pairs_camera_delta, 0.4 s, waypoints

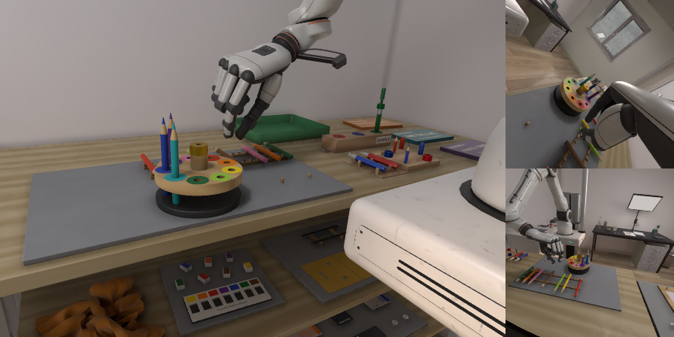R -35 -80 697, -37 88 28, -60 0 -80, 4, tips 22 48 176, 23 85 178, 9 62 105, -14 57 94, -30 55 84. Base. Camera 273, 4 -94 -35

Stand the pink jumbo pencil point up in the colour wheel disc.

position x=+21 y=+0 z=+76 rotation rx=-11.9 ry=+17.4 rz=-16.5 thumb thumb_x=+1 thumb_y=+0 thumb_z=+0 index index_x=-1 index_y=-1 index_z=+0 middle middle_x=+0 middle_y=+0 middle_z=+0 ring ring_x=+0 ring_y=+0 ring_z=+0 little little_x=-1 little_y=+0 little_z=+0 | base forward=+0 left=+0 turn_left=+0.0
